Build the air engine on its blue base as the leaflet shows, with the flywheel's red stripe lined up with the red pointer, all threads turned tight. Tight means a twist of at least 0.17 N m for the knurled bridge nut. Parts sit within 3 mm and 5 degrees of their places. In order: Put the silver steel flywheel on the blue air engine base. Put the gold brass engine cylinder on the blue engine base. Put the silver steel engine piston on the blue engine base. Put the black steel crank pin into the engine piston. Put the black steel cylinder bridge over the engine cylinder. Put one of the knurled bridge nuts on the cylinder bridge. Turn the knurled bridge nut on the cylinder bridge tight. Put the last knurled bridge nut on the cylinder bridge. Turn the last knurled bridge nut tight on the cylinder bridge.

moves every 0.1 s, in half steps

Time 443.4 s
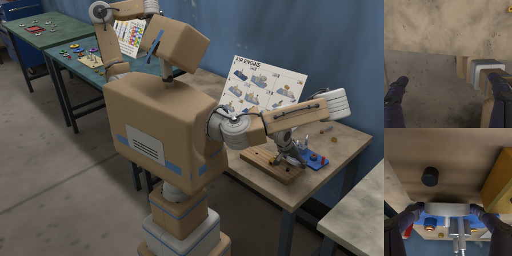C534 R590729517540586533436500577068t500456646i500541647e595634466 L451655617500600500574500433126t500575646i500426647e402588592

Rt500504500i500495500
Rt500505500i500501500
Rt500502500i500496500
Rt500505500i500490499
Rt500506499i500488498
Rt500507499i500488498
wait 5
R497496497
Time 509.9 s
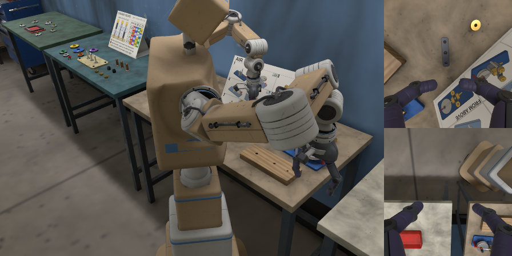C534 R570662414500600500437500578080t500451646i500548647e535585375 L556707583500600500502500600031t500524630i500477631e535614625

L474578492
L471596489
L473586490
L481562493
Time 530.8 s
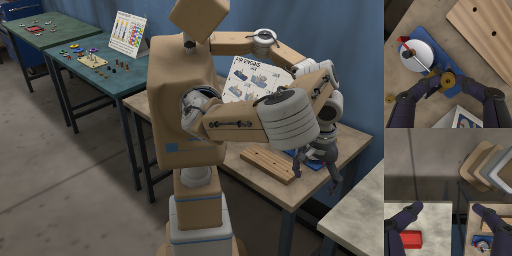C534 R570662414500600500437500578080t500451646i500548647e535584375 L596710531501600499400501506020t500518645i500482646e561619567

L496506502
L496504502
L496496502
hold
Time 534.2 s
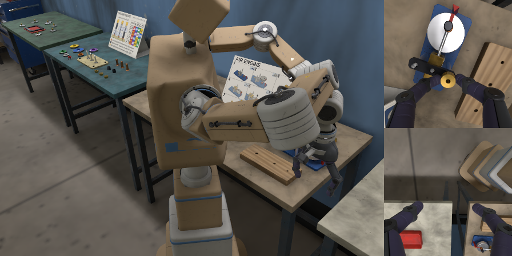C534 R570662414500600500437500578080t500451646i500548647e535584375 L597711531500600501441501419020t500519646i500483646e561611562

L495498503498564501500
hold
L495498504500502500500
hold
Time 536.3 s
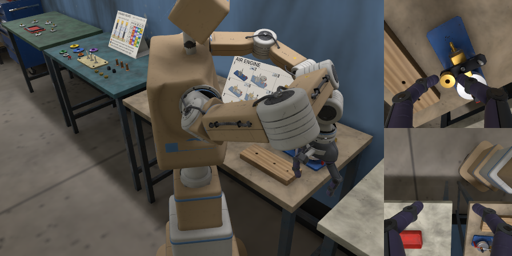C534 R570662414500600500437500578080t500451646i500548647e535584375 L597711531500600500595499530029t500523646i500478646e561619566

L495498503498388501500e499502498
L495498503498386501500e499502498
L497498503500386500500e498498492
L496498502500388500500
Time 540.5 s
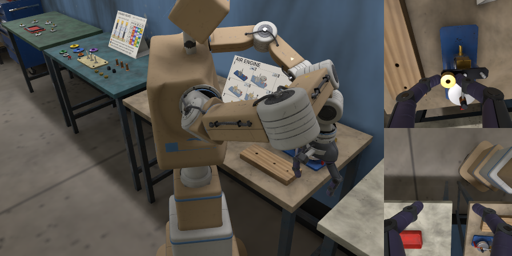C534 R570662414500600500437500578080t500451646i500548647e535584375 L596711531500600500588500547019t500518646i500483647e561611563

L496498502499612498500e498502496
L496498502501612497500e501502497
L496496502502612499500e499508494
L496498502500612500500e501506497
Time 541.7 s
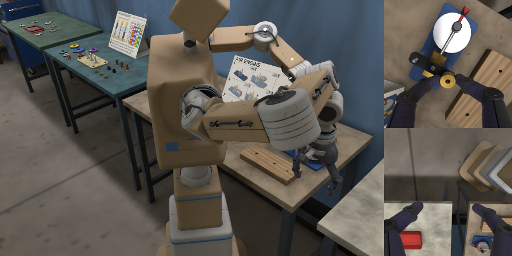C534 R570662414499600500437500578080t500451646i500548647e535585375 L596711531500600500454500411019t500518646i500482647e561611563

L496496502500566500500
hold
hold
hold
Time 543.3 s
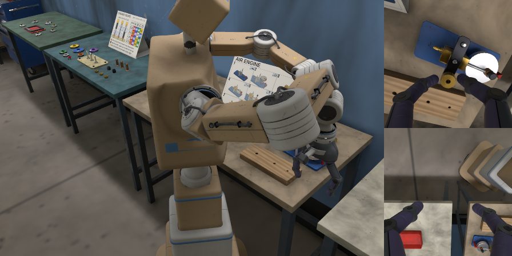C534 R570662414500600500437500578080t500451646i500548647e535584375 L597711531500600500592500460029t500523646i500477647e561620566

L496496502500386500500e499500494
L495498503500388500500e500502496
L497496503500388500500e501500493
L496498502500386500500e497502493
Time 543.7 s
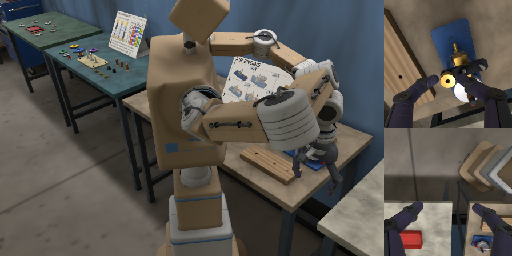C534 R570662414500600500437500578080t500451646i500548647e535585375 L597711531500600500591500542029t500523646i500477647e561620566

L496498502500386500500e497500493
L496498502500386500500e497498493
L496496502498388501500
L496496502498386501500e500504496
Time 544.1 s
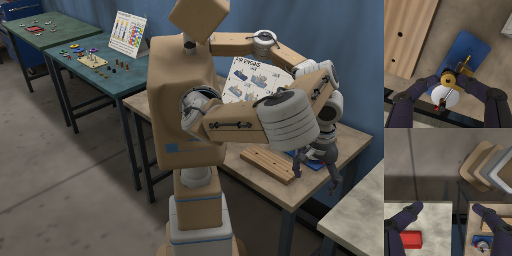C534 R570662414500600500437500578080t500451646i500548647e535585375 L596711531500600500528500596029t500523646i500477647e561620566

L497498503500386500500e497496493
L497498503500388500500e497498495
L495498503500388500500e501502493
L495496503500388500500e498504496
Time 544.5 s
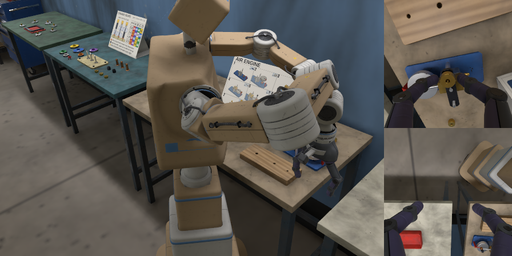C534 R570662414500600500437500578080t500451646i500548647e535584375 L596711531500600500446500584029t500523646i500477647e561620566

L496496502500384500500e499502494
L496498502498388501500e498502496
L496498502499388498500e497504499
L497498503499396498500
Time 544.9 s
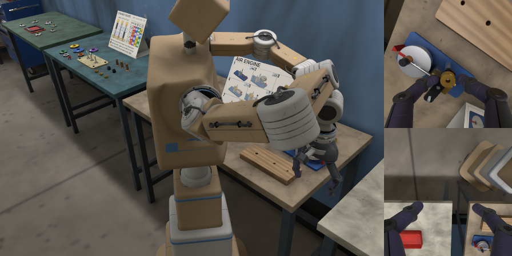C534 R570662414500600500437500578080t500451646i500548647e535584375 L596711531500600500401500516029t500523646i500477647e561620566

L497498503500434500500
L497496503500476500500
hold
hold
L496498502t500495500i500506499
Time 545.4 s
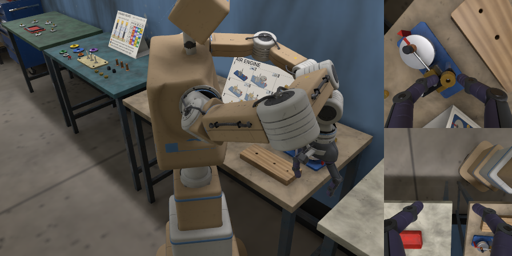C534 R570662414500600500437500578080t500451646i500548647e535585375 L597711531500600500400500497029t500523646i500477647e561621566

L496498502498500501500
Lt500495500i500506500
L496498502500508500500t500499500i500501500
L496498502500548500500t500496498i500506498
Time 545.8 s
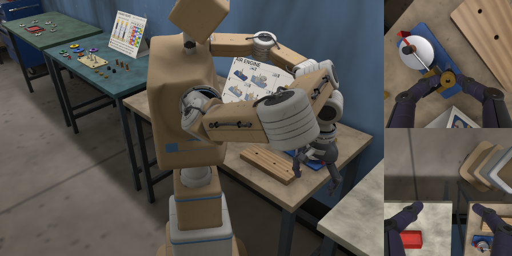C534 R570662414500600500437500578080t500451646i500548647e535585375 L597711531500600500400500499022t500519647i500481647e561621566

L496498502500590500500t500493497i500511496
L496498502500610500500t500491497i500513495e499478487
L496496502499612498500
L496496502499614498500t500491497
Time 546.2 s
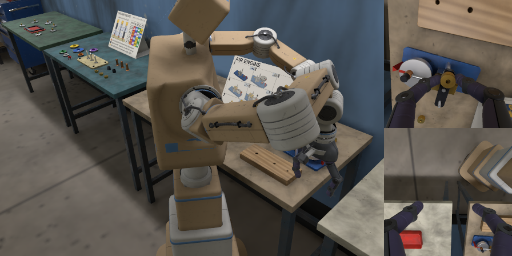C534 R570662414500600500437500578080t500451646i500548647e535584375 L597711531500600500426500568020t500518646i500482646e561617565

L496496502500612500500
L496496502500612500500e500476485
L496498502500614500500
L496496502500612500500e500494491
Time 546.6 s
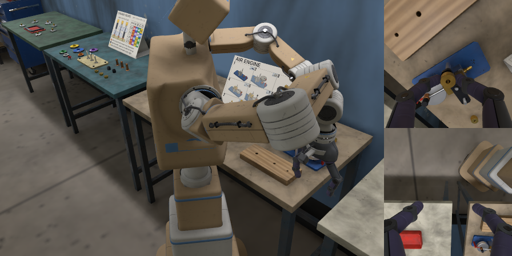C534 R570662414500600500437500578080t500451646i500548647e535585375 L596711531500600500502500600019t500518646i500482646e561612563

L496496502500612500500
L496498502499614498500e497502495
L496496502499612498500e500504500
L496496502500612500500e501506497
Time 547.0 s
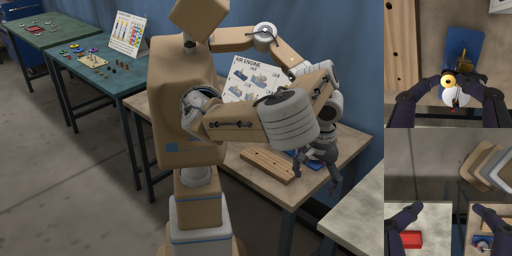C534 R570662414500600500437500578080t500451646i500548647e535584375 L596711531500600500576500565020t500518646i500482646e561612563

L496498502500612500500e500508496
L496496502500614500500e499502494
L496496502500614500500e499504494
L496498502500612500500e502504495
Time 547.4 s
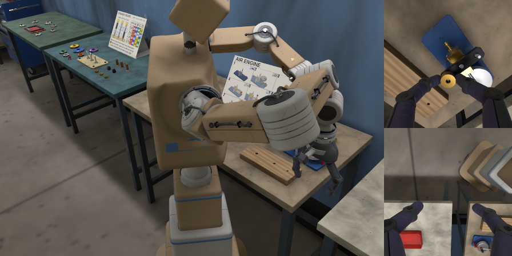C534 R570662414500600500437500578080t500451646i500548647e535585375 L597711531500600500599500487019t500518646i500482646e561612563

L496498502499614498500e499504498
L496496502499612498500e499502498
L496496502500614500500e499504494
L496496502500612500500e499502494
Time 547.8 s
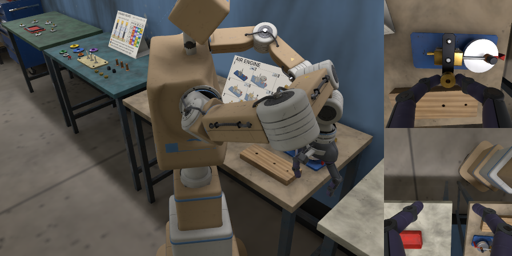C534 R570662414500600500437500578080t500451646i500548647e535585375 L597711531500600500555500416019t500518646i500482646e561612563

L496498502500612500500e502502495
L496496502500614500500e503504497
L495496503500612500500e501504497
L495498503499614498500
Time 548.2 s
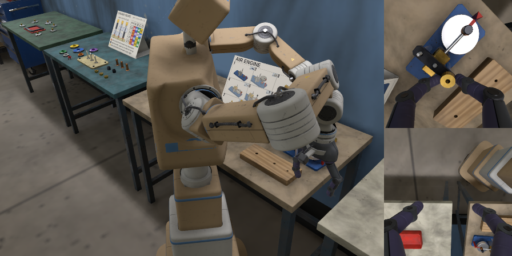C534 R570662414500600500437500578080t500451646i500548647e535585375 L597711531500600500474500404019t500518646i500482646e561612563

L496496502498606501500
L496496502500564500500
L496496502500524500500
hold
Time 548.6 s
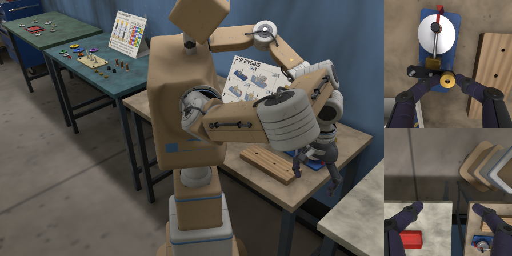C534 R570662414500600500437500578080t500451646i500548647e535585375 L597711531500600500430500429019t500518646i500482646e561610562

hold
L495496504t500494498i500510497
L495496504499492498500t500498499i500503499
L497496503499454498500t500501500i500499500
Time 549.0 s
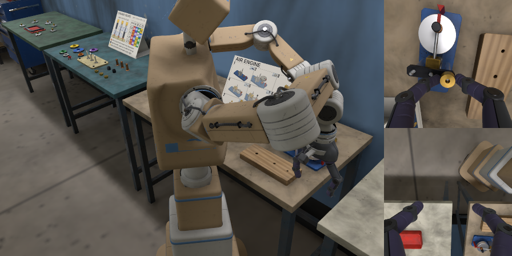C534 R570662414500600500437500578080t500451646i500548647e535585375 L596711531500600500435500424021t500518646i500481647e561610562

L497496503500410500500t500503500i500497500
L497496503500390500500t500503500i500497500
L497498503500388500500
L496498502500388500500
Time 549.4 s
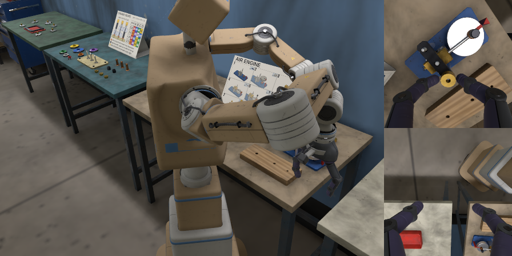C534 R570662414500600500437500578080t500451646i500548647e535585375 L596711531500600500509500400027t500522646i500478647e561614565

L496498502500388500500t500501500
L496498502500386500500t500501500
L496498502500386500500
L496498502500388500500e501514493
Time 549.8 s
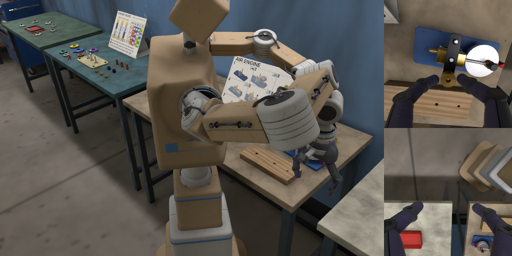C534 R570662414500600500437500578080t500451646i500548647e535585375 L596711531500600500581500442028t500523646i500478647e561619566

L497498503500390500500e499506494
L496496502498388501500e502502495
L496498502498388501500e498498496
L497498503500388500500
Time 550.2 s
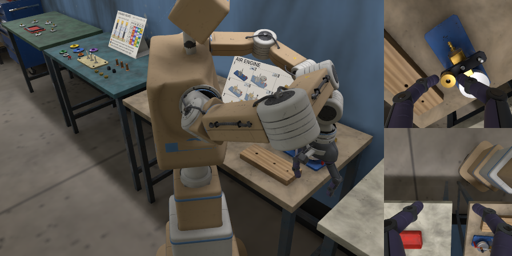C534 R570662414500600500437500578080t500451646i500548647e535584375 L597711531500600500598500521028t500523646i500478647e561620566

L496496502500386500500e501502493
L496496502500386500500e500496491
L496498502500388500500e500498491
L497498503498388501500
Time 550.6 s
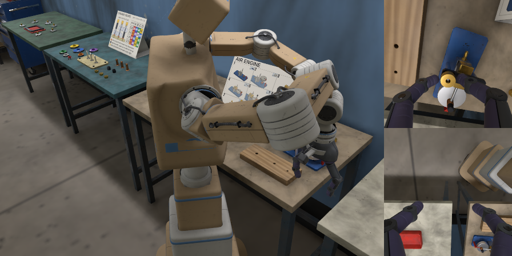C534 R570662414500600500437500578080t500451646i500548647e535584375 L597711531501600500549500587028t500523646i500478647e561619566

L497498503498388501500e502504495
L495498504500386500500e501498493
L496496502500388500500e502496490
L496496502498388501500e500500496
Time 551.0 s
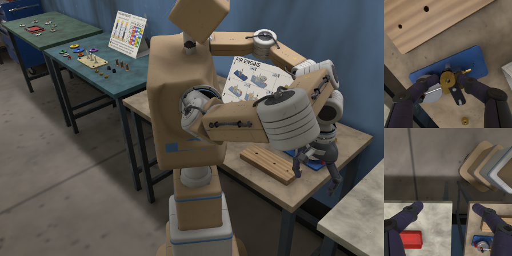C534 R570662414500600500437500578080t500451646i500548647e535584375 L597711531500600500466500594028t500523646i500478647e561620566

L496496502498388501500e502502495
L495498503500388500500e501502493
L496498502500386500500e497504495
L496498502500386500500e499510494
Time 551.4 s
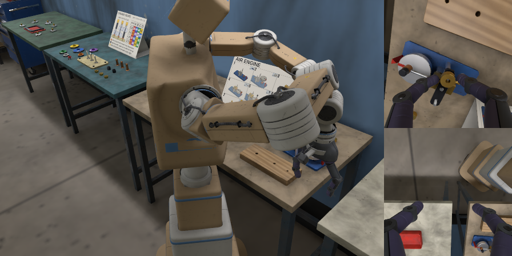C534 R570662414500600500437500578080t500451646i500548647e535584375 L597711531500600500408500538028t500523646i500478647e561620566

L497498503498394501500
L497498503500434500500
L495498504500478500500
L496496502
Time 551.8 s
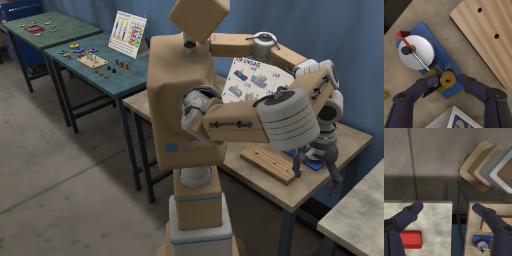C534 R570662414500600500437500578080t500451646i500548647e535584375 L597711531500600500400500498028t500523646i500478647e561622566

hold
Lt500495500i500505500
hold
L496498502t500495500i500505500
Lt500499499i500502499
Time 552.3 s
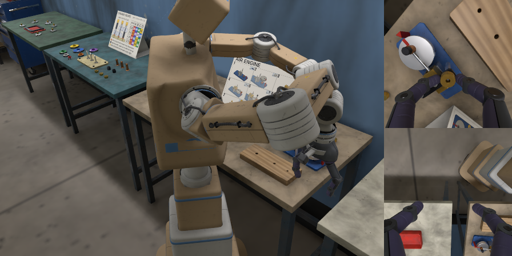C534 R570662414500600500437500578080t500451646i500548647e535584375 L597711531500600500400500499022t500519646i500481647e561622566

L496498502500508500500t500496498i500507497
L496498502500546500500t500493497i500511496
L496496502499588498500t500491497i500513495e503480492
L496496502499608498500
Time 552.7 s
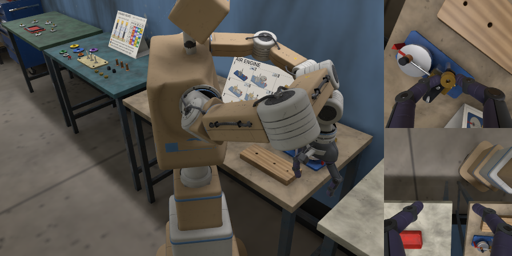C534 R570662414499600500437500578080t500451646i500548647e535584375 L597711531500600500405500532020t500519645i500482646e561620566

L496498502500612500500i500512496
L496496502500614500500
L496496502500610500500e500476487
L496496502500612500500
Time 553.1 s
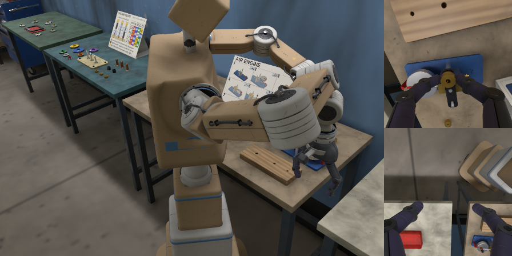C534 R570662414500600500437500578080t500451646i500548647e535584375 L597711531500600500460500592020t500519646i500483646e561615564

L496496502500614500500
L496496502499612498500e497494493
L496496502499614498500e499502498
L496498502500610500500
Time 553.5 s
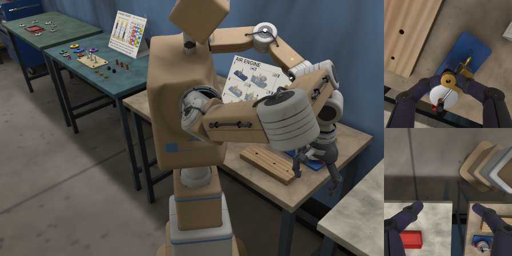C534 R570662414500600500437500578080t500451646i500548647e535584375 L596711531500600500543500590020t500519646i500483646e561612564

L496498502500612500500e502502495
L496496502500614500500e501508497
L496498502500612500500
L496498502499614498500e500498496
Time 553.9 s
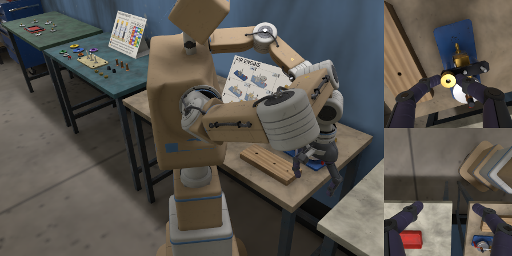C534 R570662414500600500437500578080t500451646i500548647e535585375 L596711531500600500596500529020t500519646i500483646e561612563

L496496502499614498500e498502496
L496498502500610500500e499506494
L496496502500614500500e500506496
L498496501499612498500e502502499
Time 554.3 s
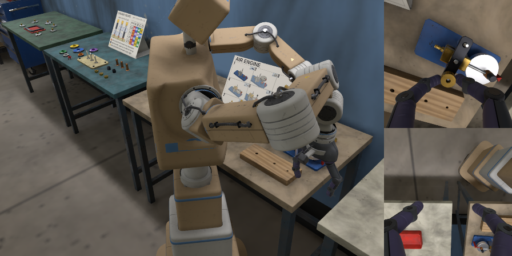C534 R570662414500600500437500578080t500451646i500548647e535585375 L596711531500600500584500447020t500519646i500483646e561612563

L496498502499612498500e502502499
L496498502499612498500e499506498
L496498502500612500500e500508496
L496496502500614500500e500506496
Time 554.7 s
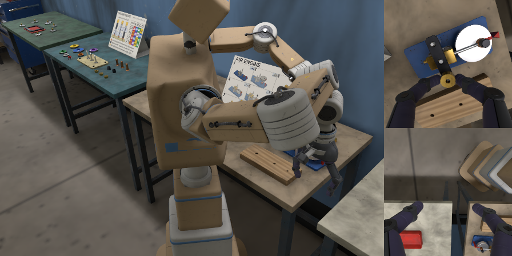C534 R570662414500600500437500578080t500451646i500548647e535585375 L597711531500600500517500401020t500518646i500482646e561612563

L496496502500614500500
L496498502499614498500e500496496
L496498502499604498500
L496498502500564500500
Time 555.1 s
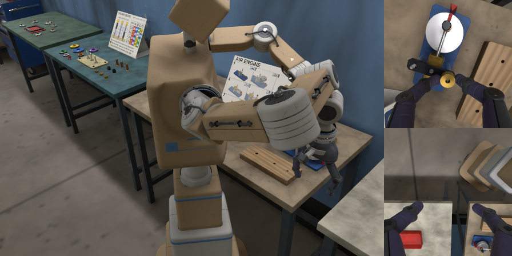C534 R570662414500600500437500578080t500451646i500548647e535584375 L597711531500600500439500420020t500518645i500482646e561611563

hold
L496496502500504500500
hold
Lt500494498i500509497
Lt500498499i500503499
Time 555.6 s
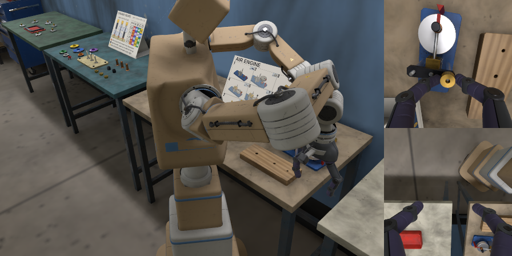C534 R570662414500600500437500578080t500451646i500548647e535584375 L596711531500600500431500428020t500518646i500481646e561610562

Lt500501500i500499500
Lt500503500i500497500
Lt500503500
L499498503
L499498503500492500500i500499500
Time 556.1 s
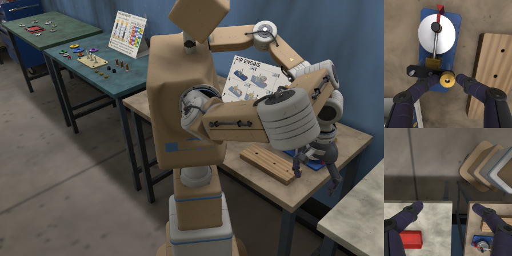C534 R570662414500600500437500578080t500451646i500548647e535584375 L597711531500600500431500428026t500521646i500479647e561610562

L497498503500452500500t500501500
L497498503500410500500
L496498502500392500500
L497498503500388500500t500501500
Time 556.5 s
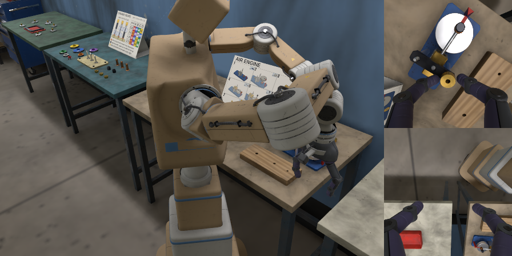C534 R570662414500600500437500578080t500451646i500548647e535584375 L597711531500600500479500402028t500522646i500478646e561614564

L496498502500386500500
L496498502500386500500
L496496502500386500500
L497498503500388500500
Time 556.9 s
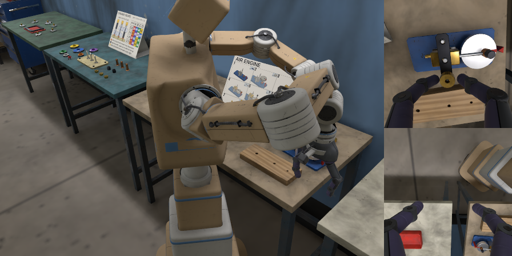C534 R570662414500600500437500578080t500451646i500548647e535584375 L597711531500600500561500421028t500523646i500478646e561619565

L495498503500390500500e499510498
L495498503500386500500e502500495
L496496502500386500500e499500494
L496496502500390500500e497500495
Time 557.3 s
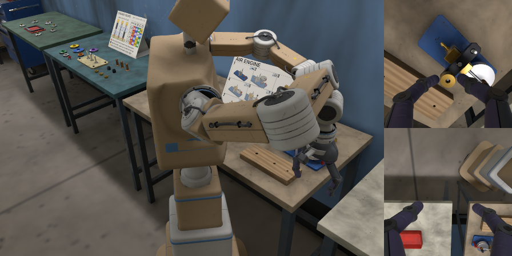C534 R570662414500600500437500578080t500451646i500548647e535584375 L597711531500600500600500493028t500523646i500478646e561620566

L497498503500390500500e497502495
L497498503500388500500e497504495
L496496502498388501500e500504496
L496498502498388501500e501498493
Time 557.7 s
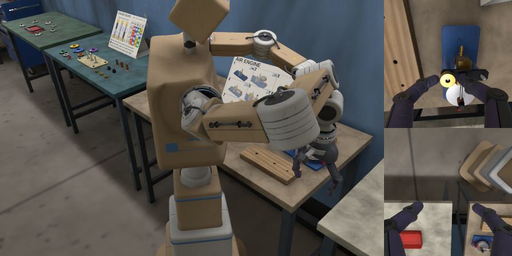C534 R570662414500600500437500578080t500451646i500548647e535584375 L597711531500600500573500569028t500523646i500478646e561620566

L496498502500386500500e498500492
L496496502500390500500e497502495
L495498503498388501500e502502495
L497496503498386501500e500498496
